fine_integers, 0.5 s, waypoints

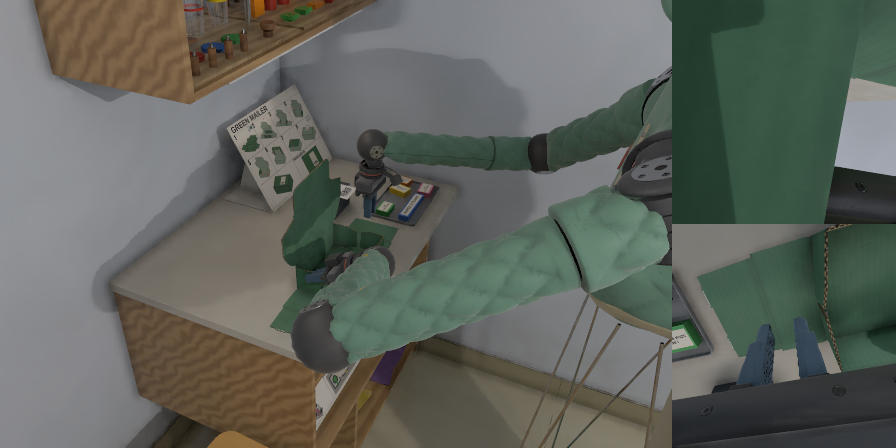R 772 -254 110, 0 1 -100, -4 100 1, 20. L 799 32 57, 87 4 -49, -4 100 0, 2. Base. Camera 150 1108 1048, 40 -74 -55, -88 -48 1
77246,-25445,10954,-576,31398,95,2047,79918,3212,5726,-459,20866,235,213,0,0,0

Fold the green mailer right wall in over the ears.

78143,-37534,6103,-619,31336,3187,0,79791,3171,5090,-691,20772,-226,0,0,10,11
